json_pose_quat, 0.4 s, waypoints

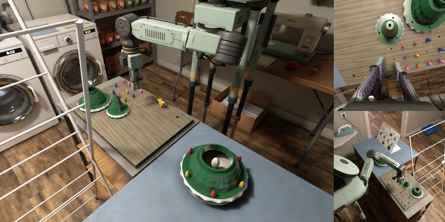R 598 -135 135, 0 0 -100, -30 -95 -1, 24. Base. Camera 1077 446 591, -59 -49 -63, -64 77 1
{"arm": {"position": [0.598, -0.135, 0.135], "rotation": [0.003, -0.989, 0.151, -0.001], "gripper": 0.024}, "base": [0.000, 0.000, 0.000]}

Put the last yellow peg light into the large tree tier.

{"arm": {"position": [0.562, -0.234, 0.085], "rotation": [0.001, -0.986, 0.169, -0.002]}}
